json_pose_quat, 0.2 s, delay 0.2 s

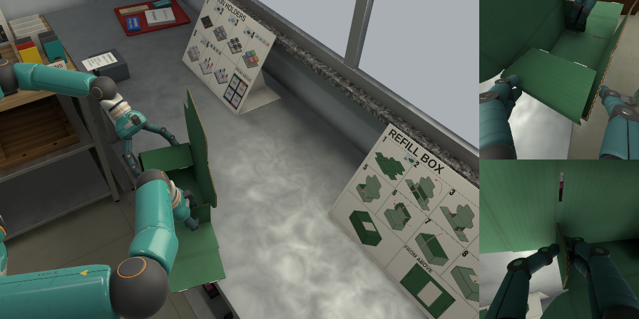R 585 -112 44, 40 10 -91, 14 97 17, 0, tips 0 -6 143, 12 9 147, -12 8 147. L 582 112 84, 26 -65 -71, -97 -19 -17, 119, tips 0 69 145, 12 -68 146, -12 -68 147. Base. Camera 333 -738 948, 37 59 -72, 84 -54 0
{"right": {"position": [0.585, -0.112, 0.044], "rotation": [0.201, 0.089, 0.973, 0.071], "gripper": 0.000, "thumb": [0.000, -0.006, 0.143], "index": [0.012, 0.009, 0.147], "middle": [-0.012, 0.008, 0.147]}, "left": {"position": [0.582, 0.112, 0.084], "rotation": [0.173, 0.695, -0.611, 0.337], "gripper": 0.119, "thumb": [0.000, 0.069, 0.145], "index": [0.012, -0.068, 0.146], "middle": [-0.012, -0.068, 0.147]}, "base": [0.000, 0.000, 0.000]}

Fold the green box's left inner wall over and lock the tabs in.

{"right": {"position": [0.584, -0.113, 0.039], "rotation": [0.199, 0.089, 0.974, 0.069], "thumb": [0.000, 0.013, 0.132], "index": [0.012, -0.008, 0.139], "middle": [-0.012, -0.010, 0.139]}, "left": {"position": [0.583, 0.108, 0.077], "rotation": [0.191, 0.694, -0.593, 0.361], "gripper": 0.115, "thumb": [0.000, 0.068, 0.145], "index": [0.012, -0.066, 0.147], "middle": [-0.012, -0.064, 0.148]}}
